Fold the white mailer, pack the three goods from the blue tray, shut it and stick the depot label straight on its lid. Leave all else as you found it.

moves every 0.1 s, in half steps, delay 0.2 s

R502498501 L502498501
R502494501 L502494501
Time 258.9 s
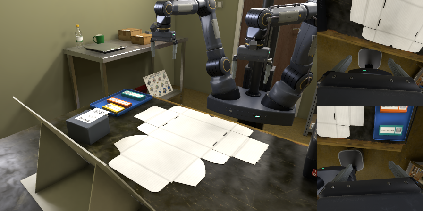C525 R505574561500600500412500548110e564516613 L589579483500600500412500548110e659518517

R502482501e500482500 L504482502e500482500
R504464502e500464500 L504466502e500464500
R504450502e500454500 L502450501e500454500
R504442502e500456500 L502442501e500456500
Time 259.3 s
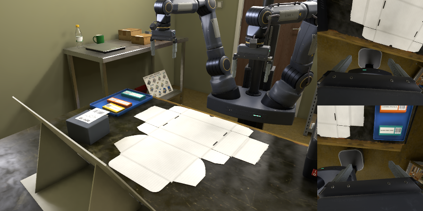C525 R505573561500600500412500548110e564515613 L589577483500600500412500548110e659517517

R503448499e498458499 L502448501e500458500
R503456499e498458499 L504456502e500458500
R502456501e500456500 L504458502e500456500
R503454504e500456500 L502454501e500456500
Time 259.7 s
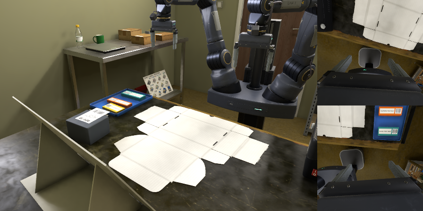C525 R505561561500600500412500548110e564506613 L589566483500600500412500548110e659508517

R504462502e500458500 L503462499e500458500
R502476501e500462500 L503476499e500464500
R502490501
hold
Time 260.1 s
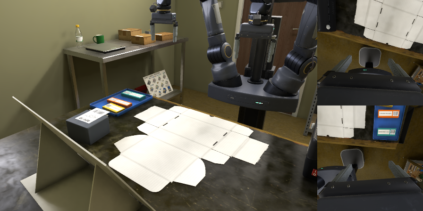C525 R505553561500600500412500548110e564497613 L589557483500600500412500548110e659498517

hold
hold
hold
B502499496
L504498502 B510496483
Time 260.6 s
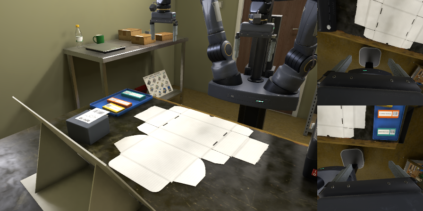C525 R505553561500600500412500548110e564494613 L589557483500600500412500548110e659496517

B521491465
B529487451
B531485446
B527487453
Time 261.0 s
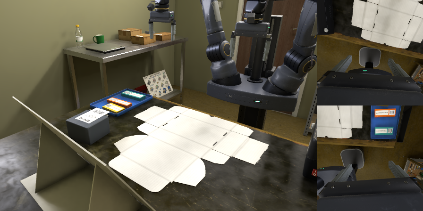C525 R502552565500600500415500553110e562494614 L581557483500600500415500552110e653496513

B518492470
hold
hold
hold
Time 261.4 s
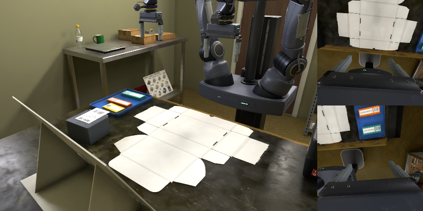C525 R488553576501600500422501563110e556494617 L557557484501600500422500563110e633496505

hold
hold
hold
L504498502
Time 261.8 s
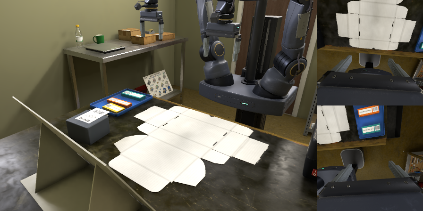C525 R489552576500600500423500563110e556494617 L558557484500600500423500563110e633496505

hold
hold
hold
R537522465500478500486 L489524483499532511479
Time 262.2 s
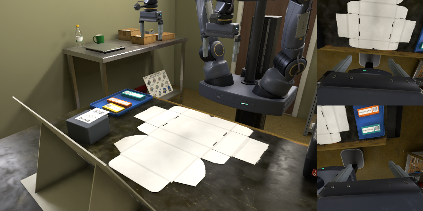C525 R489552576500600500423500563110e556494617 L557557484500600500423500563110e633496505

R571546432500454500471 L475550466498564520460
R590558415500442500500 L470564454497578526460
R590556415500442500465 L469564456497580526460
R589556416500442500500 L470564459497580526500
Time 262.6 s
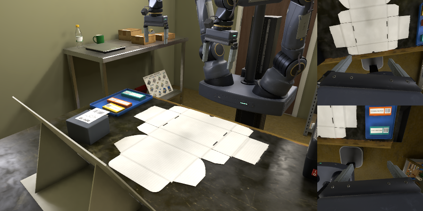C525 R496557569500600500414500551102e557494617 L554562481494600500438496578110e633497502

R588556418498444499479 L470562459497578526460
R588556418498444499500 L468562458495578527460
R589556416498442499485 L467564457496580528460
R586556417500444500500 L467570459497578526460
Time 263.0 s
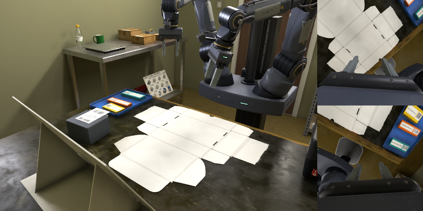C525 R516571549500600501400500506052e554495616 L546577470476597509500491600069e633501492

R587558415500442500485 L467580464498574529460
R587558415498444499500 L468588476501558528467
R587558415498444499486 L473594490504540523500
R585556419498444499500 L479592505506518519500
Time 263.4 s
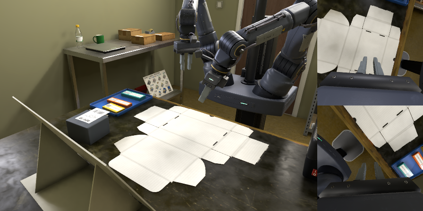C525 R533584531500600501406500465023e544495605 L539593462466591524553497585011e629513477

R582558421498446499490 L483584511508506515500
R573568433498452499500 L490554510
R556576446498464499500
R530582471497480501500
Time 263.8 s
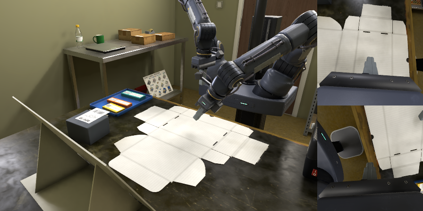C525 R548594515500600501424500435000e536499583 L535610463460586533563500578000e626527466

R510582490497492501500
R500556500
R499520502
hold
